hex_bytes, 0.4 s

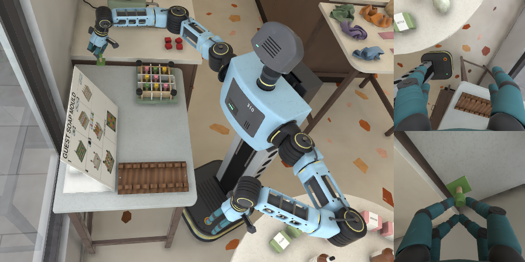R -313 1033 1123, -26 96 10, -37 0 -93, 14, tips 18 -14 130, 19 16 131, -19 4 131, -19 -6 131. L 264 981 342, 0 100 0, -89 0 -46, 112, tips 19 66 131, 19 -66 131, -19 -66 131, -19 66 131. Base. Camera 2031, 13 81 57, 99 -16 0

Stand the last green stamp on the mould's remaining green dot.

A717C269F6497FD1FCFFF800800800800800800800800800800800800800800800800800800000800800800800800800800800800800800800800800800
